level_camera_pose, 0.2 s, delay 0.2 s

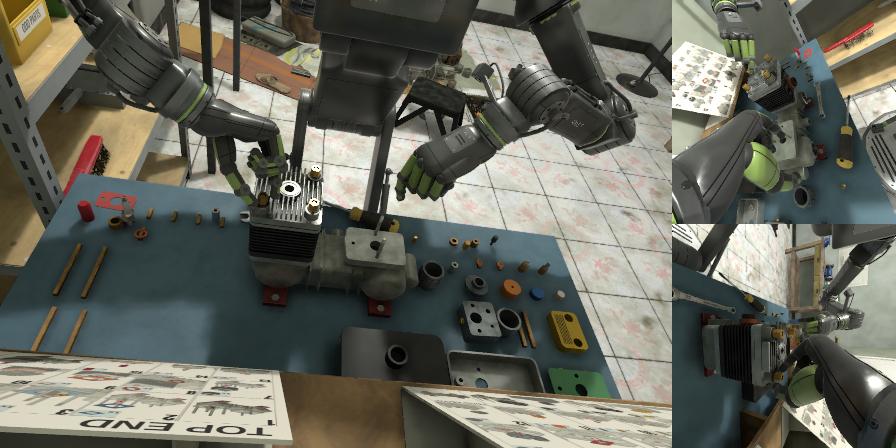R -24 439 429, 39 76 -52, 80 0 60, 10, tips 15 29 125, 15 64 126, 6 44 74, -10 40 66, -22 39 59. L 233 480 518, 0 100 0, 95 0 30, 39, tips 15 -10 124, 15 -84 125, 7 -43 74, -10 -40 66, -21 -39 60. Base. Camera 662, 13 74 66, 98 -18 0
R494610357539576448580500560010t500500500i500500500m500500500r500500500l500500500 L558620380500600500595500530039t500500500i500500500m500500500r500500500l500500500 B500500500

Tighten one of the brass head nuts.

R494610357539576448580500560001t500507500i501493500l501500499 Lt500501501m500500499r500500499
